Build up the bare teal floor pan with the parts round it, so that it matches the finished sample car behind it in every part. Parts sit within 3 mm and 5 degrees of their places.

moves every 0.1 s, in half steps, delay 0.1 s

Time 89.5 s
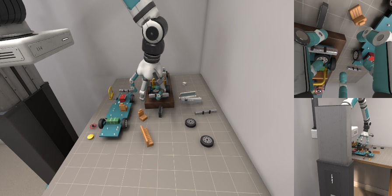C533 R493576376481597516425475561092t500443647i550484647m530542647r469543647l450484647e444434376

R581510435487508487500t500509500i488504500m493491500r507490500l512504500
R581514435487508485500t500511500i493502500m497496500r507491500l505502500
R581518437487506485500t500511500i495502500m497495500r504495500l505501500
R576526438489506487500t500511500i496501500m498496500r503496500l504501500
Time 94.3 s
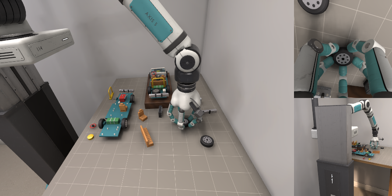C533 R525597347500600500430500571038t500473646i526492646m516522646r484522646l474492646e454462366

R498502500
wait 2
Rt500502499i497501499m499498499r501498499l502501499
Rt500501500i499500500m500499500r501499500l501500500
Rt500499500i501500500m500501500r500501500l499500500
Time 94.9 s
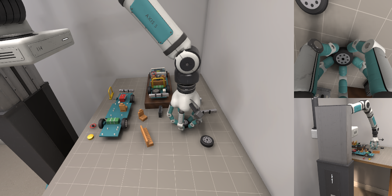C533 R525598347500600500430500571039t500473646i526492646m516522646r484522646l474492646e454463366

hold
Rt500499500i501500500m501501500r499501500
Rt500499500i501499500l499499500
Rt500497500i503499500m502502500r498502500l497499500
Rt500494500i504498500m503504500r497504500l495498500
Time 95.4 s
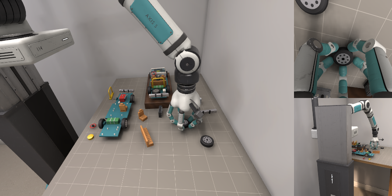C533 R525598347500600500430500571042t500472647i527491646m517524646r483524646l473491646e454463366

Rt500495500i504499500m502503500r498503500
Ri503499500
hold
R498496500r500501500
R498490500
